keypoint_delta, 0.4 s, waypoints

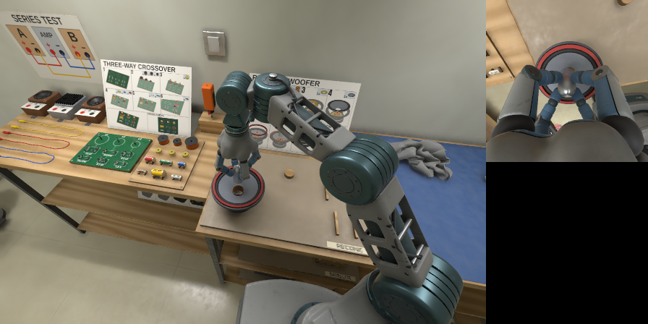R -15 498 412, 1 100 1, 35 1 -94, 28, tips 0 -24 156, 23 0 156, 0 23 156, -23 0 156. Base. Camera 654, 0 75 67, 100 0 0

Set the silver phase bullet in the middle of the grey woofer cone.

R500522485503500484493499511t500508496i485500493m500487494r515500493 B500500500
